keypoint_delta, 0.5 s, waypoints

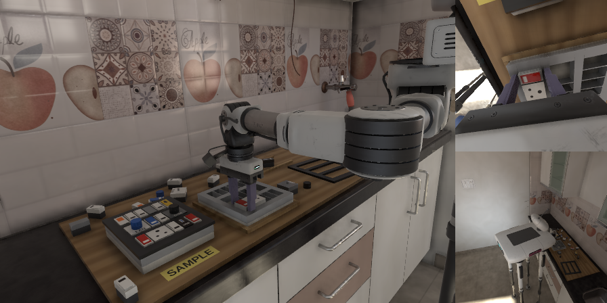R 16 334 697, 0 100 0, -66 0 76, 52. Base. Camera 1219, -2 27 96, 100 7 0

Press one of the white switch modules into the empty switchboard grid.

R466448461505499498498499505 B500500500
